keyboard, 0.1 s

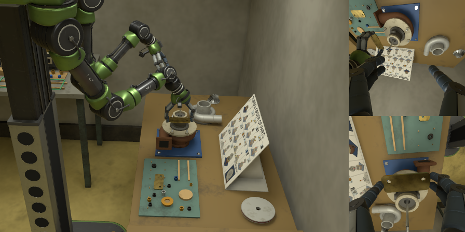R 65 983 1550, 0 100 0, -100 0 -2, 95, tips 0 -58 145, 12 55 146, -12 54 147. L -8 829 1762, 51 82 -25, 19 18 97, 92, tips 0 56 145, 12 -54 147, -12 -54 147. Base. Camera 1184, 2 53 85, 100 -4 0

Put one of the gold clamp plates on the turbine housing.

R> d1 f3 w4 x15
